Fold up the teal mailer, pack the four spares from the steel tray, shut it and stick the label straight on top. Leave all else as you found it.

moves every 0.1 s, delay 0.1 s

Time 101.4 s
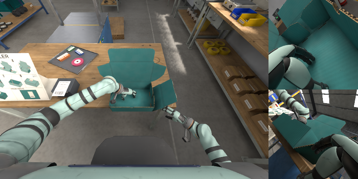C557 R544646302438564545448423538062t513502604i517576605m503577605e596613210 L489648328500600500404501471059t512496604i517424605m503425605e408602279 E500552

R492478513499484498500
R496476516498485496500i501502500
R499474518498486495500m501498501
R501474519499487495500i501503500
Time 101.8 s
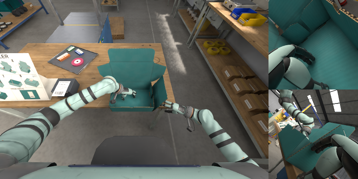C557 R541637308432568528437427526062t513502604i518574606m503579605e607608227 L489648327500600500404501471059t512496604i517424605m503425605e408602279 E500552

R500474518499487494500
R500473518498487494500i500504499m500499500e517478543
R499474518498488494500
R490481514499490494500i500504499
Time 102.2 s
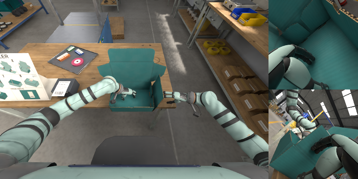C557 R542626316435575512427433514061t513502604i518576605m504577605e614599245 L489648327500600500404501471059t512497604i517424605m503425605e408602279 E500552

R480489508499493494500
R473494504499495495500
R470498503499496495500
R472505502500498494500i499501500
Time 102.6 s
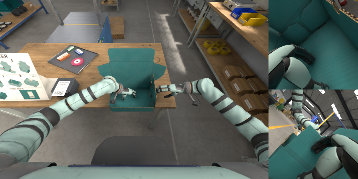C557 R533622319440580504420440507062t513502604i518577605m503576605e611597256 L489648327500600500404501471059t512497604i517424605m503425605e408602279 E500552

R475512501500499493500
R478517501500500492500
R481519501500500490500
R487515500499500486500i500499500m500502500
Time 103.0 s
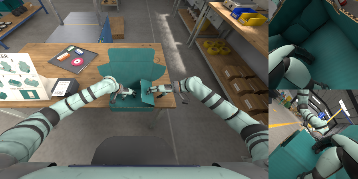C557 R524629320449586503414449505062t513502604i517578605m504575605e607598262 L489648327500600500404501471059t512497604i517424605m503425605e408602279 E500552

R492511500499501483500i500498500
R493508500499500481500
R492505500499500482500
R495502500500500489500
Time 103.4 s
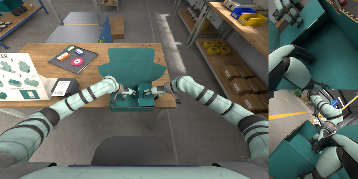C557 R521634320473596501404473506063t513502604i517577605m504578605e606592271 L489648327500600500404501471059t512496604i517424605m503425605e408602279 E500552

Rm500499501
hold
hold
R500504500500499496500t500506500i501493501m500499500
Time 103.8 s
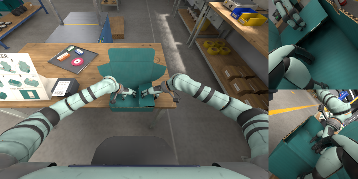C557 R520634320479598501403479506063t513502604i517577605m503578605e606591272 L489648327500600500404501471059t512496604i517424605m503425605e408602279 E500552

R501508502499498492500t500510500m500500499
R502509503499498491500t500505500i500499500
R502509503500498490500t499500500i500499500m500499500
R502510502500498490500t500504500i499495500m500497500
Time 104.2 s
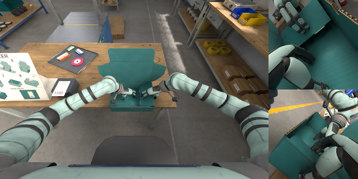C557 R521638321489599500401489504055t513508605i518574605m504577605e604590277 L489648327500600500404501471059t512496604i517424605m503425605e408602279 E500552

R502508502500498491500t500506500m500496500
R502505502i500494500
R501501500500499498500t500505500i500494500m500496500
Rt500505499i500494500m500496500
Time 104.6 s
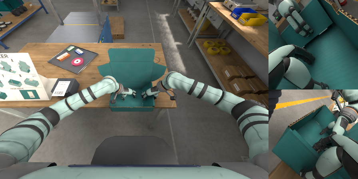C557 R523641322499600500400499501046t513513605i518571605m504574605e602589279 L489648327500600500404501471059t512496604i517424605m503425605e408602279 E500552

R500499500i499494500m500496500
Rt500504499i500493499m500497500
Rt500504500m500497500
Rt500506500i500493500m500497500
